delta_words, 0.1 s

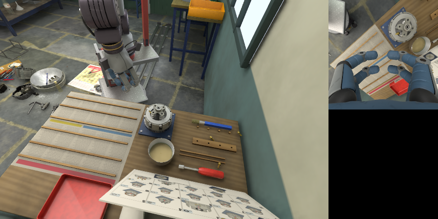R -119 396 437, 9 99 6, 68 -2 -73, 18, tips 19 -18 131, 18 16 131, -18 17 130, -18 -17 131. Camera 626, 4 77 64, 100 -5 0

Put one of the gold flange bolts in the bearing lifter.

R right 25 down 36 cw 20 tipright 1 close 4t500503500i500498500m500498500r500502500
